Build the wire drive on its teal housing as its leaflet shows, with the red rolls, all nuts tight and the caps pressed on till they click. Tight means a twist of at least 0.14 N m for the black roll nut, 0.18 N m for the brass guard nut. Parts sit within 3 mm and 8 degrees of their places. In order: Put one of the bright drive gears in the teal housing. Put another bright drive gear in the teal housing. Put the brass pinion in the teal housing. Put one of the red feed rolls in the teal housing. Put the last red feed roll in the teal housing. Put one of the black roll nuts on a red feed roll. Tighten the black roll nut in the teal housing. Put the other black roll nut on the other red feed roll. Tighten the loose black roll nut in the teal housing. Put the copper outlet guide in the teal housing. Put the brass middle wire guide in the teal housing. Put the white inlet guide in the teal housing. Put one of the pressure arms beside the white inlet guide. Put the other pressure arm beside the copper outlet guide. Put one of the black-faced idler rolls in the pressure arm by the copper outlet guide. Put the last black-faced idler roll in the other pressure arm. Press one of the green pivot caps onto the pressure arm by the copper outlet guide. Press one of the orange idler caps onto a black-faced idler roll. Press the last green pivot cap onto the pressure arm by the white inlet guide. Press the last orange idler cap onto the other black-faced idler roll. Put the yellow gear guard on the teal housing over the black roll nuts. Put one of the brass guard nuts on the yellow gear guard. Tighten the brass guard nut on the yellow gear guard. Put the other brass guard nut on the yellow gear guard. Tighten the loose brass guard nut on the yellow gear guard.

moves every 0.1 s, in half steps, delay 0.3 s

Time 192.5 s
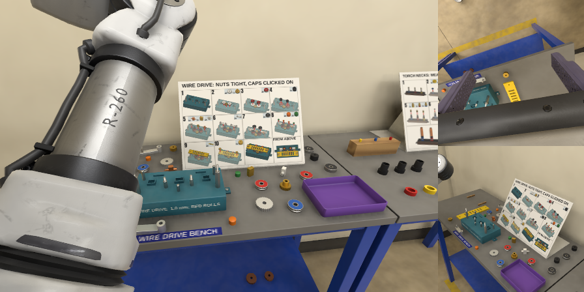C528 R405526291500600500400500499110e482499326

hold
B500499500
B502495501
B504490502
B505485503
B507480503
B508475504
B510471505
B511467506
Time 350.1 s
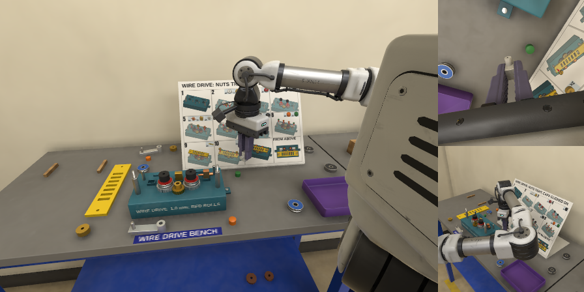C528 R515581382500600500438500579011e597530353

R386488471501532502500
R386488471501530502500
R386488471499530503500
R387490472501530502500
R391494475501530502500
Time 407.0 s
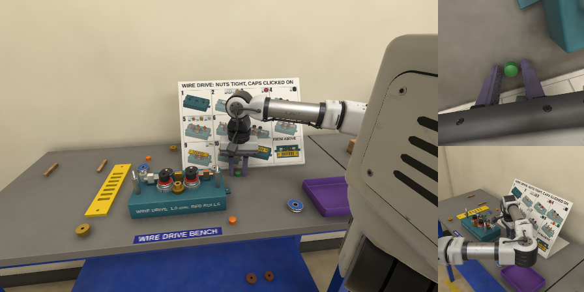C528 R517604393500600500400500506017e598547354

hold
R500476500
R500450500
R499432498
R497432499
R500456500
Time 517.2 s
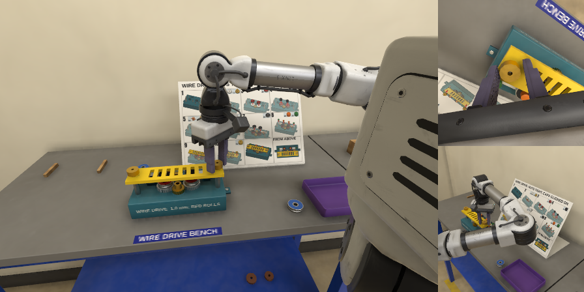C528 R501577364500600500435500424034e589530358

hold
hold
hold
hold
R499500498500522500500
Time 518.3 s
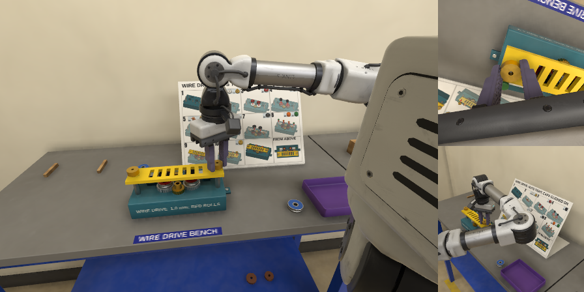C528 R501577364500600500411500455026e590526357

R499500498501616502500
R499500498501614502500e499478491
R499500498501614502500e499490496
R499498498501614502500e499496498
R497498499501614502500e501504502
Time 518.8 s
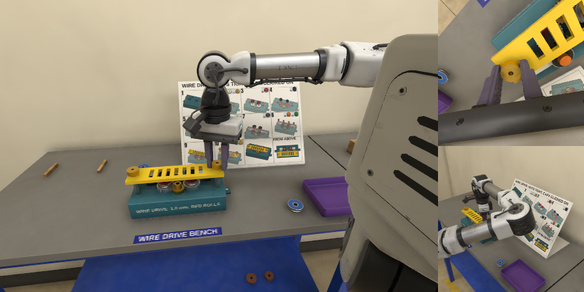C528 R501577364500600500414500552026e590516354

R497498499501614502500e501504502
R497498499503614501500e498508504
R497498499503614501500
R497498499503614501500e503496498
R497498499503614501500e502498499
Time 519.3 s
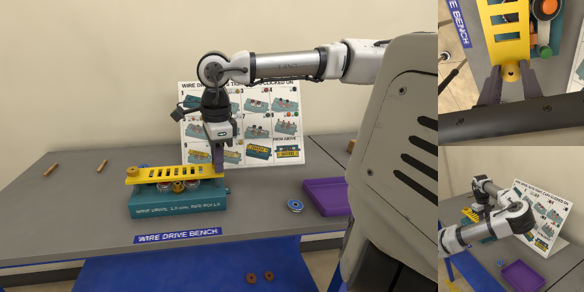C528 R501577364500600499498501600026e590517354

R497498499503614501500e502508503
R497498499503614501500e501504502
R498498501503614501500
R498498501503612501500e499496498
R498498501503614501500e496498501
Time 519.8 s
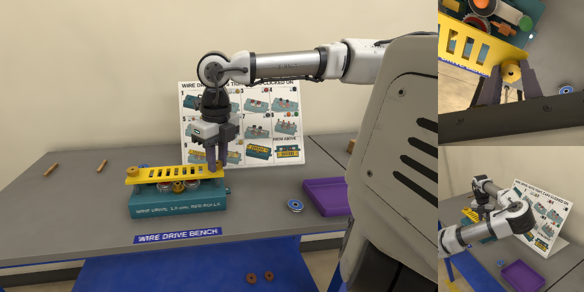C528 R501577364500600499584500555026e590517354

R498498501502614499500e500514507
R498498501502614499500e498498501
R498498501502614499500
R500498500502610499500e499492498
R500498500503590501500e501504502
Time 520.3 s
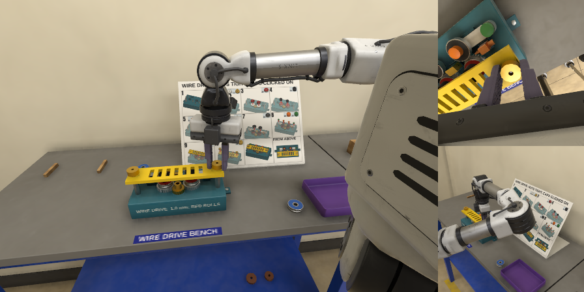C528 R501577364500600500591500458026e590517354

R500498500501566502515
R500498500501538502508
hold
R500498500
R500500500500494500500
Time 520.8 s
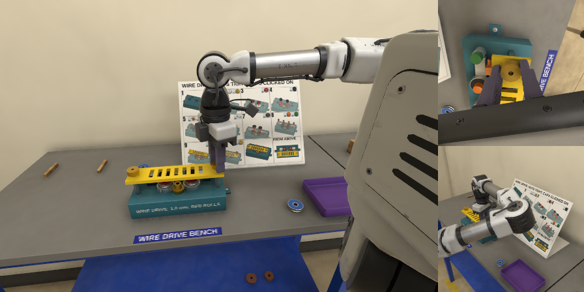C528 R501577364500600500535500406026e590514353

R500500500500470500500
R500500500500440500500
R500500500499410498500e500536514
R499500498499392498500
R500500500500384500500
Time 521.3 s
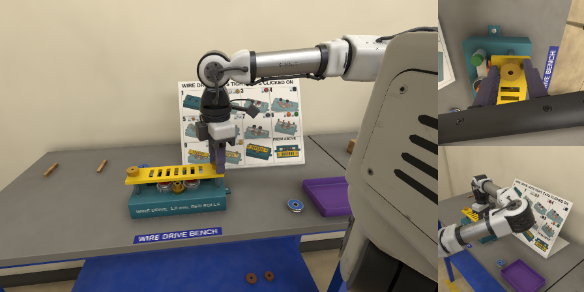C528 R501577364500600500545500411034e590516354

R500500500500382500500
R500500500500382500500e496540512
R498502501500384500500
R500502500500384500500
R500500500499382498500
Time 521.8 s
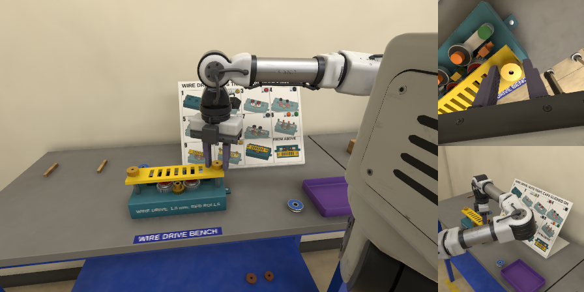C528 R501577364500600500599500486034e590526357

R500500500499382498500e497502502
R500500500500382500500
R500500500500384500500e501490497
R500500500500384500500e501492497
R500500500500382500500
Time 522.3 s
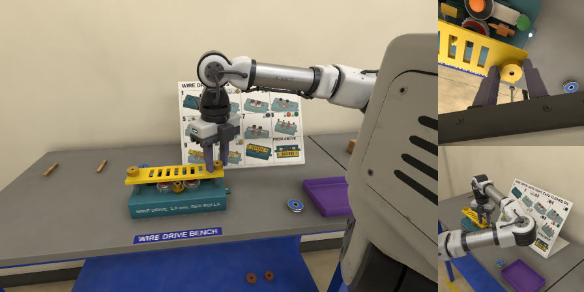C528 R501577364500600500562500579034e589531359

R500500500500382500500e500502500
R500500500499382498500e500494500
R500498500499382498500
R500500500499382498500e498502501
R500500500500384500500e501492497
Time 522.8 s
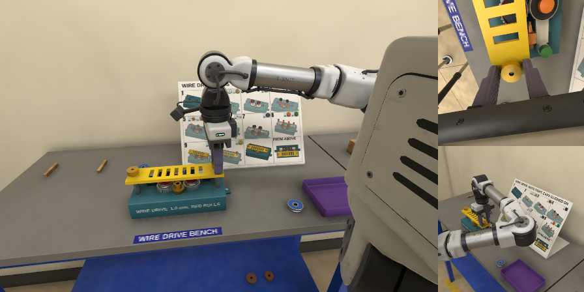C528 R501577364500600501463499593034e589530358

R500500500500384500500
R502500499497386499500e500502500
R500502500497398499500e501490497
R500500500500418500500
R500500500500452500500
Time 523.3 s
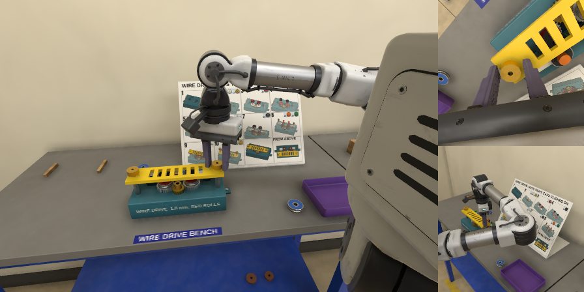C528 R501577364500600501401500516034e589532359

R500500500500482500500
hold
R500500500500500500466
R500500500
hold
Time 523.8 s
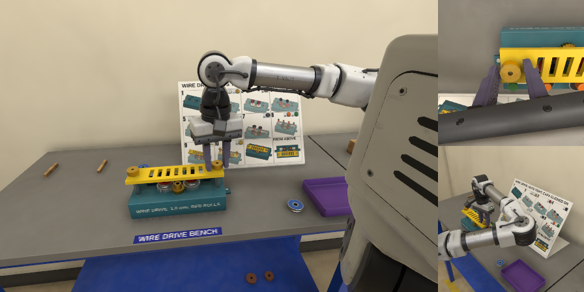C528 R501577364500600500406500467034e590531358

hold
hold
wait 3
R497500499500524500500
R497500499500550500500
R497500499500580500500
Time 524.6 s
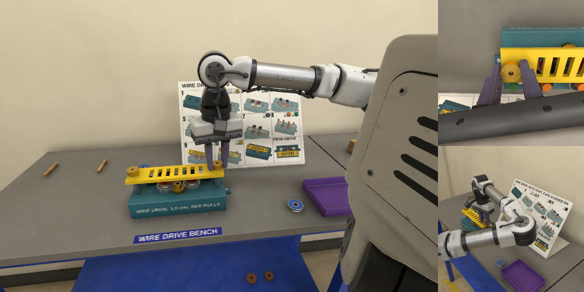C528 R501577364500600500405500467026e590531358

R499500498501602502500
R499500498503614501500
R499500498502616499500
R499500498501616502500
R499500498501616502500
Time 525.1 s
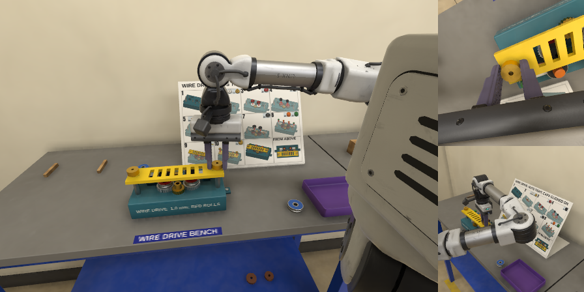C528 R501577364500600500404500527026e590525357

R500498500501616502500
R499498498501616502500e498484494
R499498498501616502500e496494498
R499498498503616501500e501504502
R499498498503616501500e500500500
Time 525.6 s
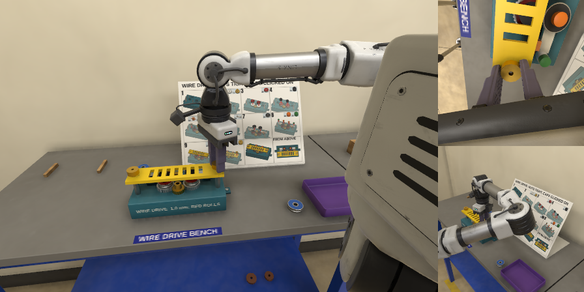C528 R501577364500600500473500596026e590516354

R499498498503614501500e499494498
R499498498503614501500e500500500
R499498498503616501500
R499498498500616500500e498502501
R499498498500616500500e498498501
